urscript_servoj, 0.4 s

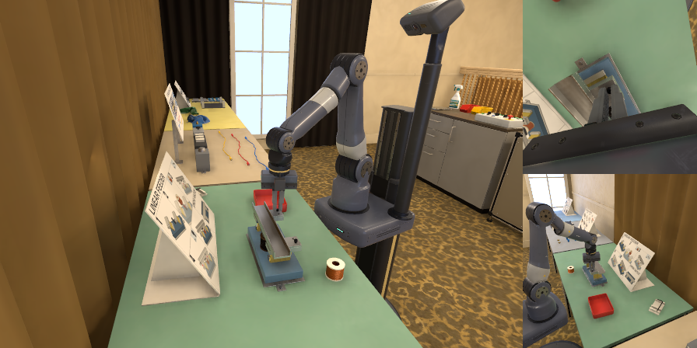R joints -8 20 100 0 60 -55, 433 50 120, 0 0 -100, -89 46 0, 8. Torso joints 492. Base. Camera 900 778 586, -45 -81 -38, -88 48 2
servoj([-0.1318, 0.3576, 1.7381, -0.0013, 1.0424, -0.9622])
rq_move(237)
set_torso([0.492])
set_base([0.000, 0.000, 0.0000])

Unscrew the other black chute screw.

servoj([-0.1306, 0.3566, 1.7407, -0.0034, 1.0411, -1.8755])
rq_move(255)
set_base([0.000, 0.000, -0.0001])
